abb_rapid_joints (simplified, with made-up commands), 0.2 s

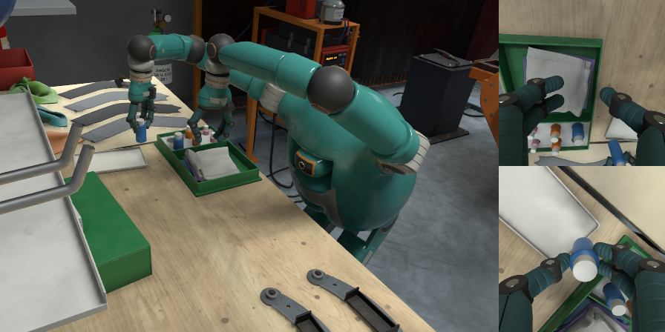R joints 122 90 -75 97 -78 102 2, 511 -368 105, 4 -9 -100, -84 -55 1, 23, tips 0 -20 145, 12 20 146, -12 22 146. L joints 153 29 -88 81 -57 85 76, 427 -127 154, 8 -7 -99, 99 -12 9, 39, tips 0 29 145, 12 -28 146, -12 -28 146. Torso joints 374. Base. Camera 978 697 654, -56 -66 -51, -79 61 7
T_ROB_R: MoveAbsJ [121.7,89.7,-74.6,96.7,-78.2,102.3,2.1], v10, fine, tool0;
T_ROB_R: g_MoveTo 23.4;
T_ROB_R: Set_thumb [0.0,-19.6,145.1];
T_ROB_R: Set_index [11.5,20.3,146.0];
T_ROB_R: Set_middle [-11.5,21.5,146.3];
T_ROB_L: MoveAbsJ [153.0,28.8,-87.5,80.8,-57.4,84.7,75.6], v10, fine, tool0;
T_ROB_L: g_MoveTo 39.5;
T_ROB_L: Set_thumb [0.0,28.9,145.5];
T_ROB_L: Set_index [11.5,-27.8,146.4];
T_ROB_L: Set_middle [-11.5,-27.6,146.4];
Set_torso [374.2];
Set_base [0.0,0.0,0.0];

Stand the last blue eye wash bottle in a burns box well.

T_ROB_R: MoveAbsJ [121.3,93.7,-73.5,103.0,-76.3,102.5,4.8], v150, fine, tool0;
T_ROB_R: g_MoveTo 8.9;
T_ROB_R: Set_thumb [0.0,-8.8,141.0];
T_ROB_R: Set_index [11.5,11.6,143.2];
T_ROB_R: Set_middle [-11.5,11.8,143.2];
T_ROB_L: g_MoveTo 39.3;
T_ROB_L: Set_thumb [0.0,28.2,145.4];
T_ROB_L: Set_index [11.5,-27.3,146.3];
T_ROB_L: Set_middle [-11.5,-27.7,146.3];
